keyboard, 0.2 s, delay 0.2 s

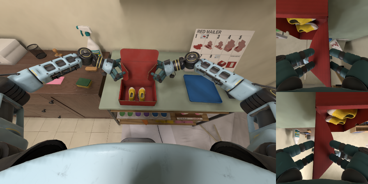R 87 417 384, -88 47 2, -3 -1 -100, 30, tips 19 -23 109, 19 24 110, -19 25 110, -19 -24 110. L -62 417 387, 89 46 -2, 1 1 100, 30, tips 19 23 110, 19 -23 110, -19 -25 110, -19 24 110. Base. Head 0 59. Camera 575, 2 86 52, 100 -3 0

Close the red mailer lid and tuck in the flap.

R> a2 w2 x9 thumb 0 -4 0 index 0 -2 0 L> d2 w2 x10 thumb 0 4 0 index 0 2 0
